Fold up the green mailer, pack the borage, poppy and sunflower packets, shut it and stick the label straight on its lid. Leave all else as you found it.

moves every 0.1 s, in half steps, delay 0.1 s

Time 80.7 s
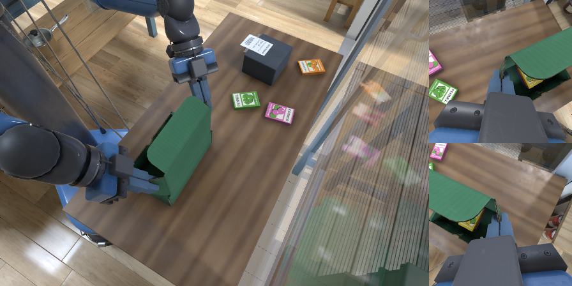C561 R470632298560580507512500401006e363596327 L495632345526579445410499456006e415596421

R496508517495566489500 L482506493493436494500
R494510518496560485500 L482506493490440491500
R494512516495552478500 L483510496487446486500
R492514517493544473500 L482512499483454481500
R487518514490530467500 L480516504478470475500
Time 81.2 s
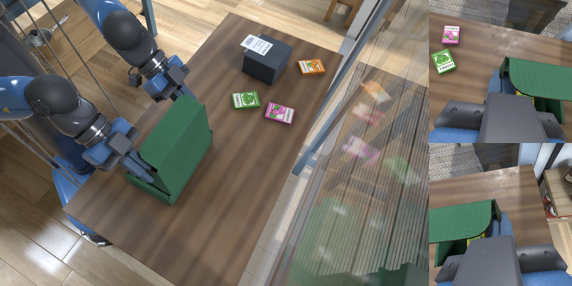C561 R468633303563568463450499413006e352595327 L490633343566568466455500411006e410595430

R483520512486516462500 L481516506478486470500
R482522510482506464500 L482518508480496467500
R482522510484500468500 L484520509482500468500
R484522509484496472500 L486518508486504471500
R488522507485496474500 L491518508486504473500
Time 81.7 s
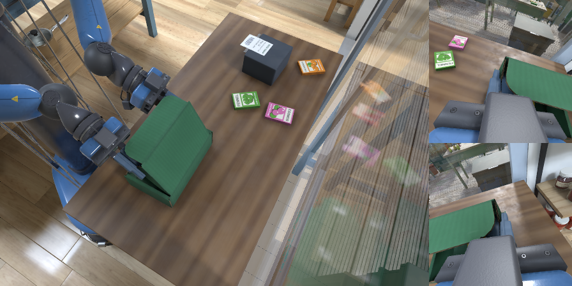C561 R464637306576541449442505419006e343593322 L485637345584540464463494407006e409594439

R492520506486496478500 L492516506488504477500
R493516503488496483500 L495514504492504482500
R496512502494496492500 L498508501496502491500
L500504500
R500504500
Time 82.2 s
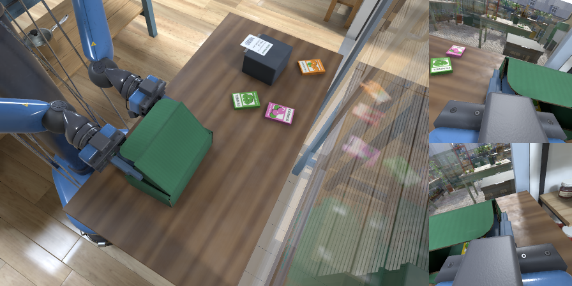C561 R461640307583518448446506416005e343593321 L483640346589518457458494410006e410594439

hold
R502500499500500500500
hold
hold
hold
R500500500500500500513
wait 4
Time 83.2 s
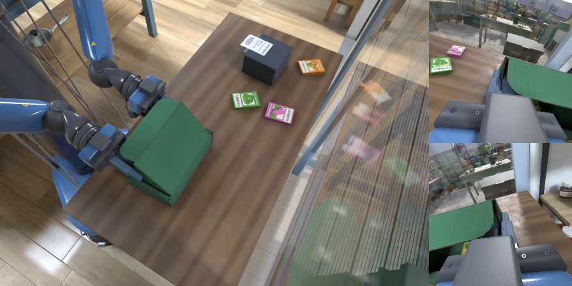C561 R461640307584518448447506416016e343593321 L483640346589518458458494410006e410594439

hold
hold
R474494515499500503500
R430484541499498507507
R421478534497492519500
R443474505493484535500
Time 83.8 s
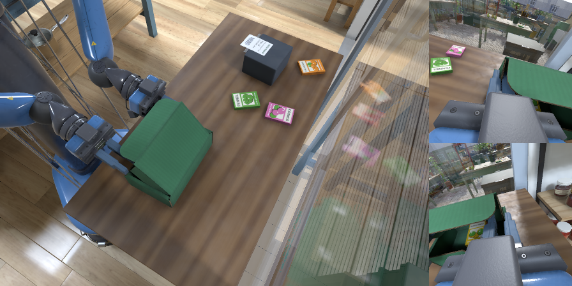C561 R452638312583522449448502415018e338591316 L483640346589518457458494410006e410594439

R463472485491480545512
R473474483490480543500
R480476483489482541506
R485478485489482540500
R487480486491480539500
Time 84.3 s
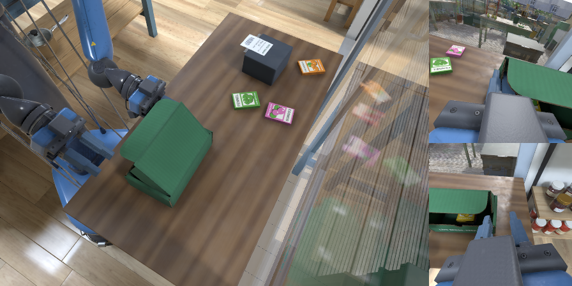C561 R443632309578548459464480409036e322585317 L483640346589518457458494410006e410594439

R491482489489476540505
R499482498488470542500
R507482506487462545504
R522486517486454548500
R537490530484446550503
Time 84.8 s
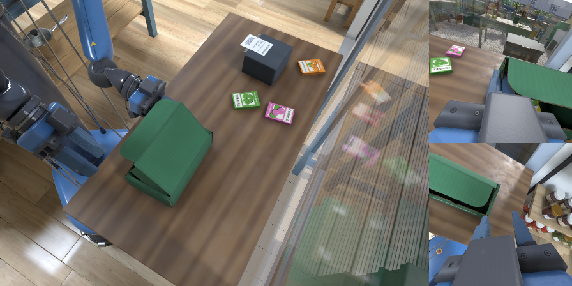C561 R441626307563572471500462407045e325587327 L483640346589519457458494410006e410594439

R548492536483440551500
R551494539484436548503
R553494543486436548500
R553496543486438548500
R546504537491452539500
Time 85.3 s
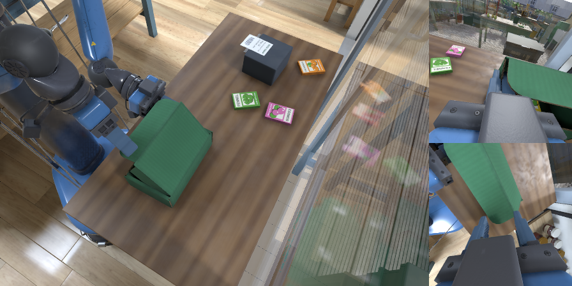C561 R454624317536592487565465433051e357595326 L483640346589519457458494410006e410594439

R537514530497470529500
R528524525502486521500
R523528523506496515500
R513520514506500508500
R505508507
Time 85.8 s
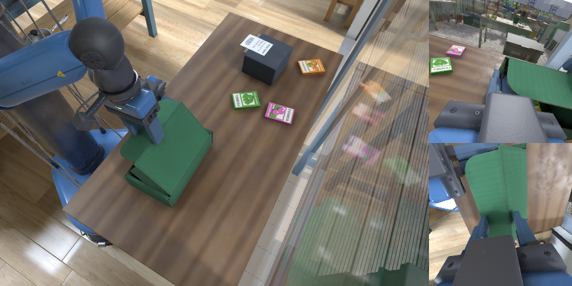C561 R464629325513599492587484453051e380594327 L483640346589519457458494410006e410594439

hold
hold
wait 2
R501500497
R503500497
hold
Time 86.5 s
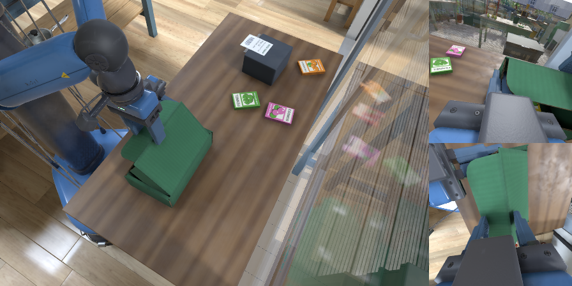C561 R464630326513599493587486453051e381594327 L483640346589518457458494410006e410594439

hold
L501502502501500502512
hold
hold
hold
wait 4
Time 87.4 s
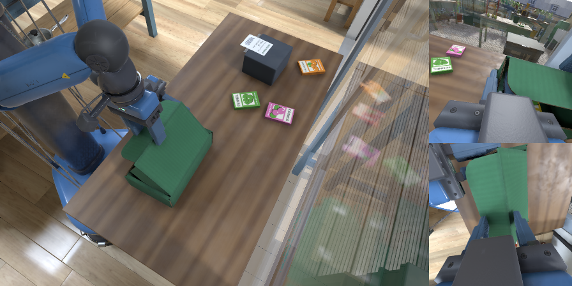C561 R465630326513599493587486453051e381594327 L483641346589519457458494410016e410594439

hold
L470492515501500502500
L429482537506502504500
L441486545517508510500
L484494539531514517500
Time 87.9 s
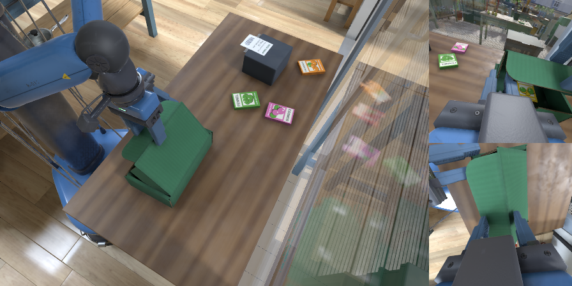C561 R465630326513599493587486453051e381594327 L476639350588522457457495410018e411592446

L513498531537516521500
R500500500 L519500524535516520500
L521500519534516518500
L523500518534516518500
L522502517531516517500
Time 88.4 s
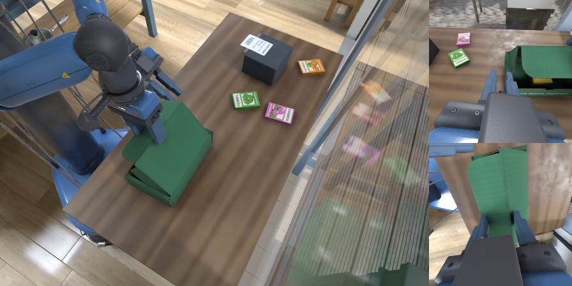C561 R465630326513599493587486453051e381594327 L478638359574553458443515419018e401588454

L523504514531518517497
L528506510534524518500
L531508506535530520500
L536512498535536520497
L544518481534548523500
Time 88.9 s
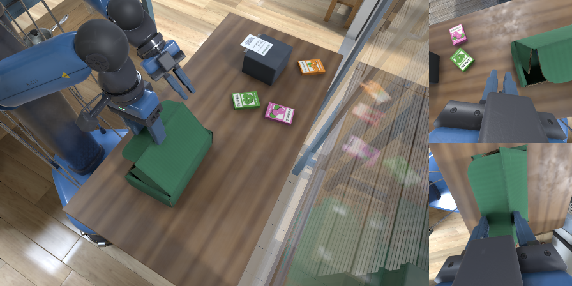C561 R465630326513599493587486453051e381594327 L484640362556574463426525437015e396591441

L554522468534560523497
L557524460532566523500
L557528456530568524500
L559528455530570524500
L552526449527568523492
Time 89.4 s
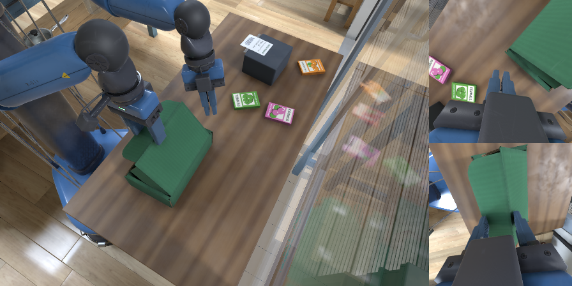C561 R465630326513599493587486453051e381594327 L501647352514594469401515501008e422595417

L528524429523560523500
L499524411516546522500
L468520400505528517500
L446516399498514512500
L436514401496508511500
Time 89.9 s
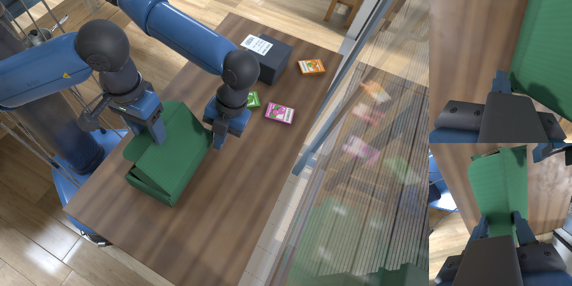C561 R465630326513599493587486453051e381594327 L502653330484597483410493544000e450584393

L439512419497504508500
L453508461498502505500
L469504498
L486500508
L495500504
